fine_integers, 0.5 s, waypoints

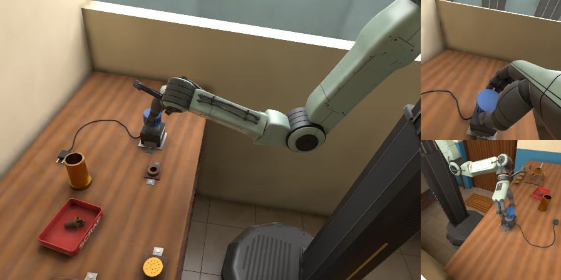R 654 -11 115, 45 -1 -89, 5 -100 4, 50, tips 19 21 149, 31 90 150, 8 90 150, -13 52 67. Camera 332 671 704, 13 -73 -67, -95 -28 11
65408,-1069,11529,30287,967,7244,4964,1949,2086,14862,3093,8960,14962,763,8961,14969,-1342,5216,6698

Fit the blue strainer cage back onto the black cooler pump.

65441,-1037,10232,30282,964,7300,3461,2270,5898,13810,2874,7045,14559,742,7123,14434,-1340,5220,6690
